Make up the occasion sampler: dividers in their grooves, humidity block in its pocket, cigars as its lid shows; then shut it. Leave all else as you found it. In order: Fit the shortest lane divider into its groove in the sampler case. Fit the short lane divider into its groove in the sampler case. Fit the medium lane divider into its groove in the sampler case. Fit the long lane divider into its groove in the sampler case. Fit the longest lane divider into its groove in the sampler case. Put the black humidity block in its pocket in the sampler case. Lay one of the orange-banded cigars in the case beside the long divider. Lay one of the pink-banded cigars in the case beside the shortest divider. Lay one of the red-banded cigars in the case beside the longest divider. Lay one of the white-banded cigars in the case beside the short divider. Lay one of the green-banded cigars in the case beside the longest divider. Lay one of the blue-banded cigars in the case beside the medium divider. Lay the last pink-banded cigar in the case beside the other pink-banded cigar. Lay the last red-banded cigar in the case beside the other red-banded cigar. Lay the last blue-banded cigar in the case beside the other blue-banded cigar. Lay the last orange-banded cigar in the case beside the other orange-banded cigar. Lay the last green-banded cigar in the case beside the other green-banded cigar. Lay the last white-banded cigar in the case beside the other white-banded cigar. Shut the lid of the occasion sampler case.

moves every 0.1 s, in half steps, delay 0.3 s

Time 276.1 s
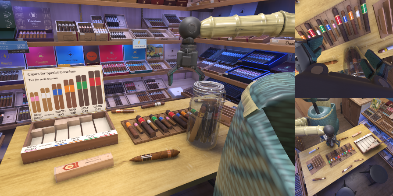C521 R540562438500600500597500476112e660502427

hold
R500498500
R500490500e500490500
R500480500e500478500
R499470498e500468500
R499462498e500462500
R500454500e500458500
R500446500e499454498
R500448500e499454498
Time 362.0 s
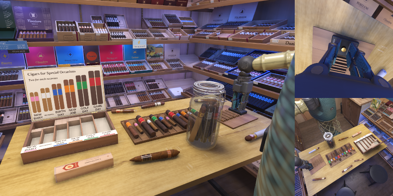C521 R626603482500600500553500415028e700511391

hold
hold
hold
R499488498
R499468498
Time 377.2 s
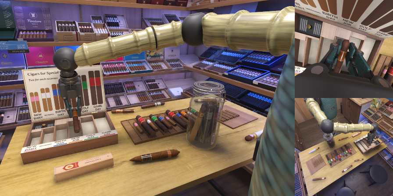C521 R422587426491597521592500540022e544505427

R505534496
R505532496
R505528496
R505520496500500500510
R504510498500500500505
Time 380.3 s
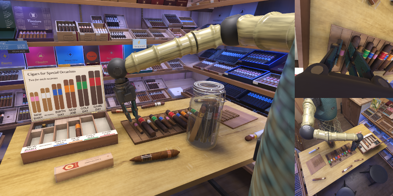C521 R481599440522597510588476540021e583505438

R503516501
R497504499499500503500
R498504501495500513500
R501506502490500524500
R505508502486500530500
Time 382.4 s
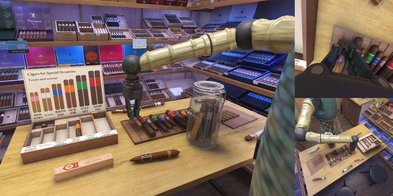C521 R482595441499600501591500542016e599507439

R395488462510500504500e403498491
R397492461511500506500e406500487
R397492461511500506500e409500484
R395492462509500505500
R395496462510502504500
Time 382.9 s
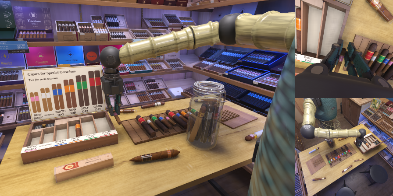C521 R460589432497600508591499542016e581504438

R395494462511502506500
R397492461511500506500
R398492463510500504500e406506461
R397492461510500504500
R397494461511500506500
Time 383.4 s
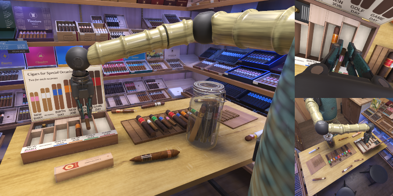C521 R429587420493598517591499541016e549503429

R398492463509500507500
R399494462509502507500
R405498466510502504500
R429508476508500503500
R456514484506498504500
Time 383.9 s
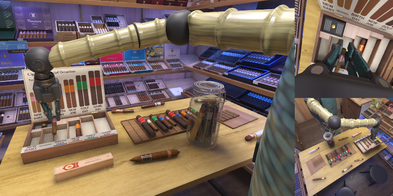C521 R401585410489596525592500540016e524504415

R482512494
R496506500501500502500
hold
hold
R504512498
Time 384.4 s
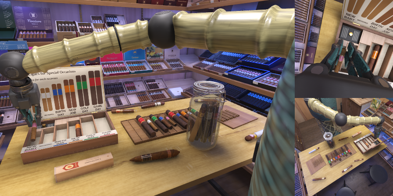C521 R391587405487595529592500540016e514506408

R506526498e503518503
R506534498
R506532498
R505526496
R505520496500498500510
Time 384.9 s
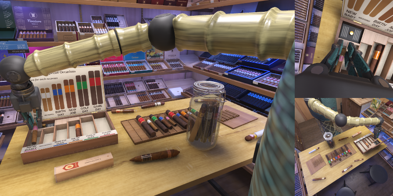C521 R391592405487595529592500540016e514509408

R503512497500498500505
hold
hold
R500498500
hold
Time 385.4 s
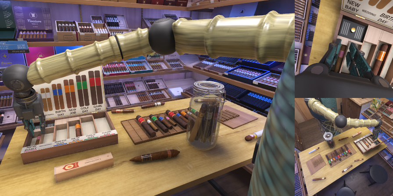C521 R392597405487595529592500540021e514511408

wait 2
R503480501
R510462504
R541462515498502496500
R573478528494502492503e555486542
R591492540494502490500
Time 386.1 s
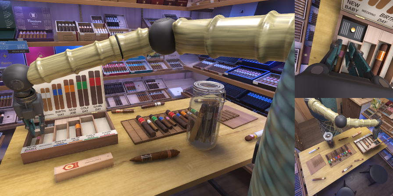C521 R392595405487595529591500540021e515510408

R598502543494500490500
R602504542493500488500
R601504540493502488500
R602504542493502488500e580498540
R602506542493502488503e581502538
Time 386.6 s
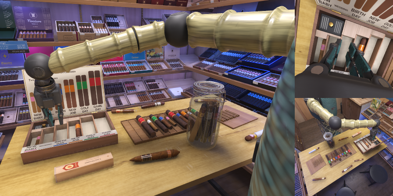C521 R411590413493596526592496540024e530505419

R602506542493502488500
R602504542495502487504
R602506542495502487500
R600504543493502488500
R601504544493502488500e580500521
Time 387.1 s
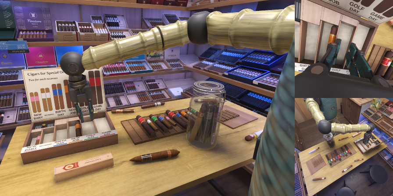C521 R437591424503598520591489539028e551503430

R602504542493502488500e581502518
R601506540493500488500e578500515
R600502543495500489504e574496512
R597508540495502489500e571500509
R588516535494502490500e563504506
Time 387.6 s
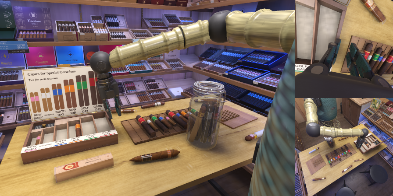C521 R467592437514598514590482539029e577502437

R560526525e538510503
R531532513498500494500e518512501
R510520504e500510500
hold
R499498498
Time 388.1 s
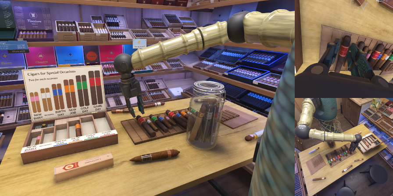C521 R488596446521597510589477539033e590503439

hold
hold
hold
R497500499
hold
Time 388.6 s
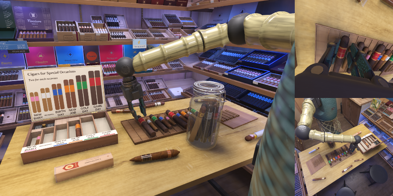C521 R489599446522597510589476539033e590504439

hold
hold
R502510504
R503520507
R503526507500498500500
R502524506
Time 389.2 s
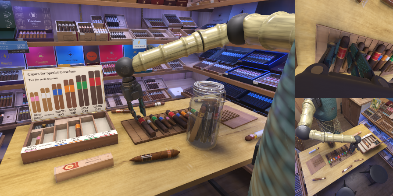C521 R489600447522597510589476539033e590505439

R503520503
R503516503
R503510501
hold
R500504500500500500493
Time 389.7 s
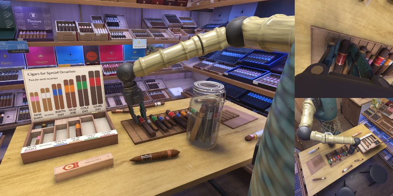C521 R490606448522597510588476540033e590507439

hold
hold
R503504501
R503500501
R500486500502500499494
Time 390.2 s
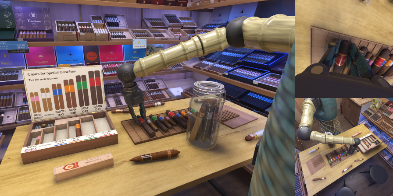C521 R490606448522597510588476540029e590507439

R497468499
R490444498500500500500
R482432494499500503500
R459436495500500506500
R438448496502500510500
R416466496504500516500
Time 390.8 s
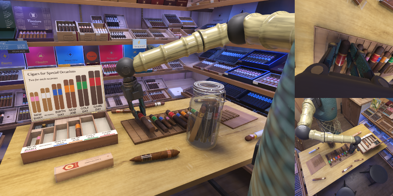C521 R488595448521597510589477540029e591502439

R405478496504500520500
R400486494504500520500
R401488496505500522500e448508494
R403490497507500521500e454512493
R414492497506498519500e454516493
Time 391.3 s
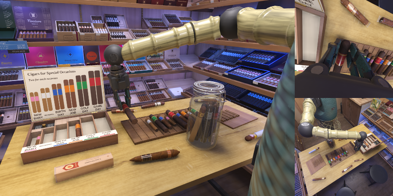C521 R466587447508599513591488539029e578499437

R435506495504498514500e465514493
R458514498502500510500
R482514499
hold
hold
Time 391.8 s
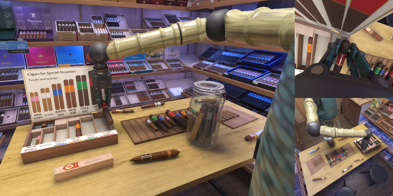C521 R447586446494599516592499540029e569501435

hold
R499512498
R501526497
R503534497
R503532497
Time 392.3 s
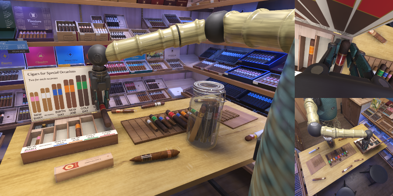C521 R446588446493598516592500540029e567503435

R505526496
R505520496500498500510
R503510497500498500504
R499502498500500500500
hold
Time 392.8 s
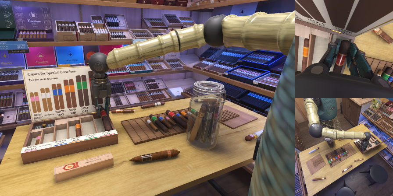C521 R447596445493598516592500540031e567506435

hold
hold
hold
R500500500
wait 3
R502482499
R509466501500500500497
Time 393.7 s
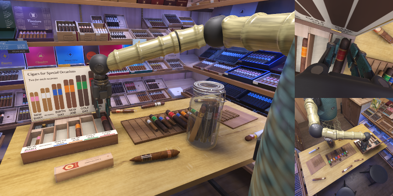C521 R447596445493598516592500540033e567507435

R536464502498500496500
R564478503495500493497e557490511
R586492508494500492500e568498513
R595506510494500490500
R597510509493500488500
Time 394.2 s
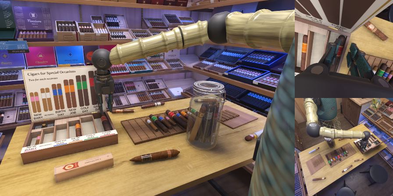C521 R454590445495599515592499540029e574503437

R598510507493500488496
R599508508494500490500
R599510508494498490500e572506502
R592516507493498488500
R580522505494500490500
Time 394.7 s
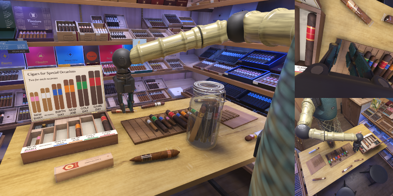C521 R480592448504599509591493541025e594502439

R554530504
R527532502498500496497
R509522501
hold
hold
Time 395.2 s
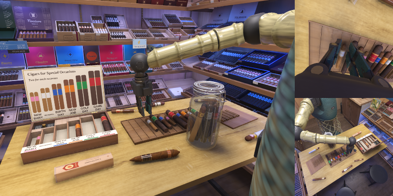C521 R497598450510599506590489542025e606504439

hold
hold
hold
R499512498
R500524500
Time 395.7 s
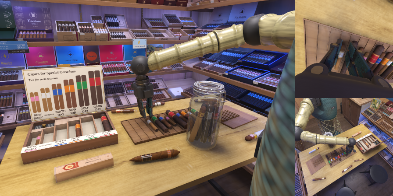C521 R498599450511599505590488542022e606505439

R502528499
R502522499
R500512500
R497504499498500501500
R499506498494500511500
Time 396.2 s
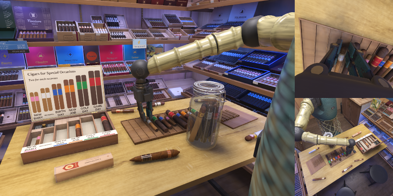C521 R498604450511599505590488542022e605506439

R502510499491500521500
R505506502493500518500
hold
hold
R497500497500500500490
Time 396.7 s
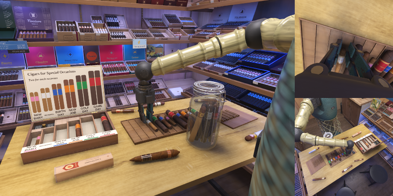C521 R498606450500600500591499542022e611509439

R499500498500500500493
hold
hold
R499496498
R499480498500500500496
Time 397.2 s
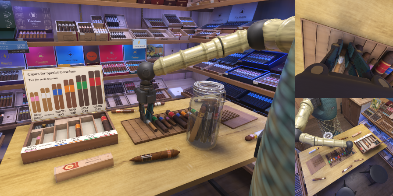C521 R498607450500600500591500542018e611509438

R497460499e506492500
R492440497
R482428494502500499500
R457436485504502500500
R428458474505502502500
R408478467505500502500
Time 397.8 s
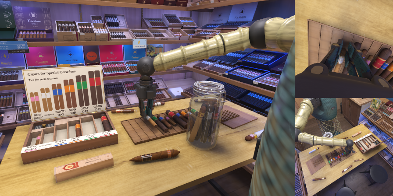C521 R498599450500600500591500542018e613507438

R401488466508500503500e412496502
R398492465508500503500e409502499
R400494464508500503500e407504496
R400494464509502505500
R400496464509502505500
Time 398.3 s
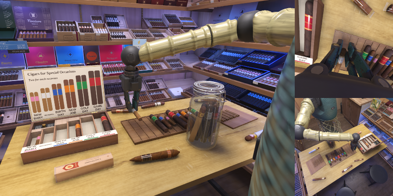C521 R479589443498600505591500541018e597502439

R400494464508500503500
R400494464508500503500
R400494464509500505500e413504478
R400494464507500506500
R400494464507500506500
